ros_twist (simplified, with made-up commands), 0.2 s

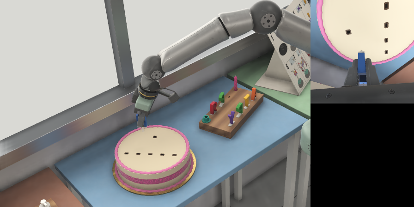R 481 581 944, 24 18 -95, -62 79 -1, 12. Camera -624 1233 1882, 69 -45 -56, -60 -80 -10

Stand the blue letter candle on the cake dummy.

twist: {linear: {x: -0.025, y: 0.228, z: -0.017}, angular: {x: 0.03, y: 0.01, z: 0.38}}
gripper: {position: 0.010}
